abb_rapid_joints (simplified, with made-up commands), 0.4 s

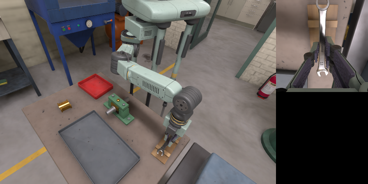R joints -48 106 -91 57 -77 98 -96, 374 632 61, 0 0 -100, -36 93 0, 12. Torso joints 613. Base. Camera 687 808 620, -42 -60 -69, -86 50 8
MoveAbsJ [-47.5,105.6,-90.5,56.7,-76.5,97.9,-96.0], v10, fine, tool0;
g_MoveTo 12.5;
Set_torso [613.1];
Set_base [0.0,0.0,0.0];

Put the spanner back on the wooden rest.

MoveAbsJ [-46.7,103.6,-91.4,59.2,-77.5,95.6,-94.7], v80, fine, tool0;
g_MoveTo 0.1;
Set_base [-0.2,0.1,0.0];
